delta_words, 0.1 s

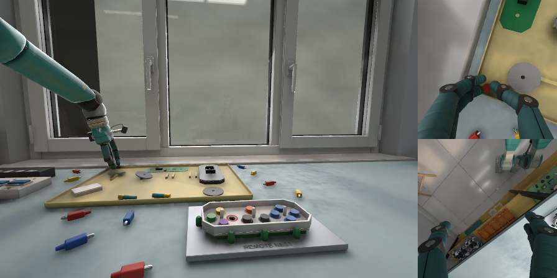R 369 -54 -30, 0 100 0, -83 0 56, 126, tips 0 -75 146, 12 74 147, -12 74 147. L -353 153 606, 15 96 23, 35 17 -92, 8, tips 0 13 145, 12 -10 146, -12 -13 147. Base. Head 34 6. Camera 183, 0 10 100, 100 0 0

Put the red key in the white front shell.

R right 0 L up 15 close 8t500497499i500500500m500503499 B500500500
